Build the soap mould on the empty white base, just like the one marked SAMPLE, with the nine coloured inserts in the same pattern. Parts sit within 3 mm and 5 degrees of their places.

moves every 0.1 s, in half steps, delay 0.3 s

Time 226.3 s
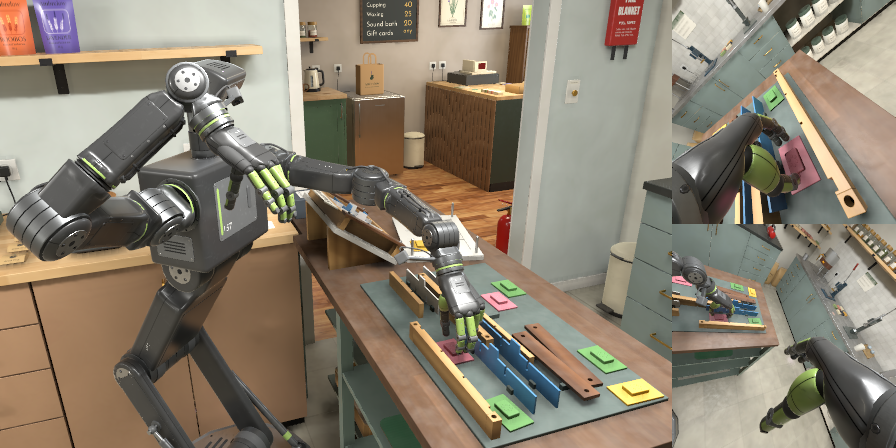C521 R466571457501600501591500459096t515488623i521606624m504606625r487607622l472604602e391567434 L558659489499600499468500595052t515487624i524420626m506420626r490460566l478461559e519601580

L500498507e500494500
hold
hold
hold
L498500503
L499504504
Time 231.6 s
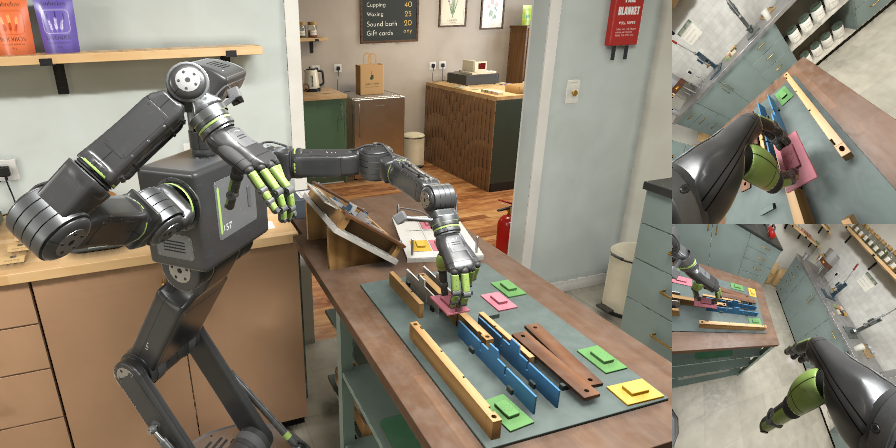C521 R466571458501600501591500459096t515488623i521606624m504606625r487607622l472604602e391567434 L559642512500600499472501596035t515480625i523430626m507429625r490457556l478458551e525589608

L500498615502506501500e479510597
L501498614499506502500e474506590
L500502613501506503500
L500498613502506501500
L500496613500506500500
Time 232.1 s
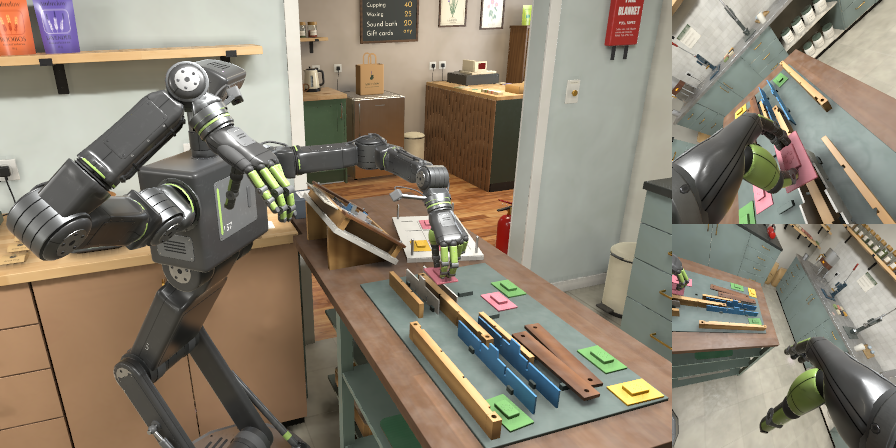C521 R466571457501600501591500459096t515488623i521606624m504606625r487607622l472604602e391567434 L559641545500600499477501597035t515480625i523430626m507429625r490457556l478458551e520591636

L500498613500506500500
L501500611502506501500
L501498611502506501500
L501498611502506501500e457498553
L501498611500506500500e459496547
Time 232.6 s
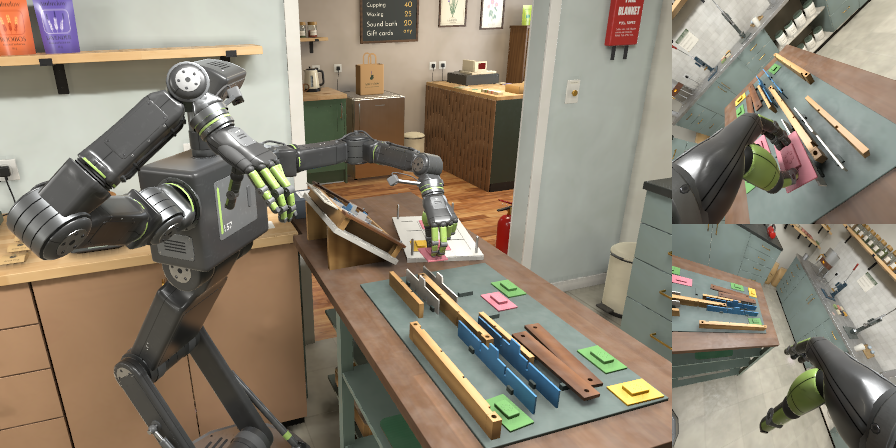C521 R466571458501600501591500459096t515488623i521606624m504606625r487607622l472604602e391567434 L559641572500600499482501598035t515480625i523430626m507429625r490457556l478458551e509593656

L499498610500506500500e459500540
L499498610502506501500e462500535
L499498610502506501500
L499500610502506501500
L499506607502506501500
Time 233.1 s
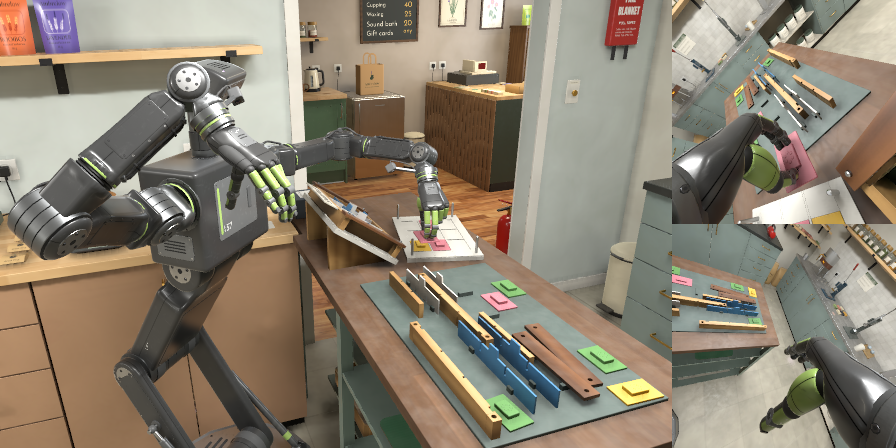C521 R466571458501600501591500459096t515488623i521606624m504606625r487607622l472604602e391567434 L560641606500600499488501599035t515480625i523430626m507429625r490457556l478458551e497593669

L499512607500506500500
L500524605500506500500
L499534600502504501500
L497550580502504501500t502484497i500507499
L497562558
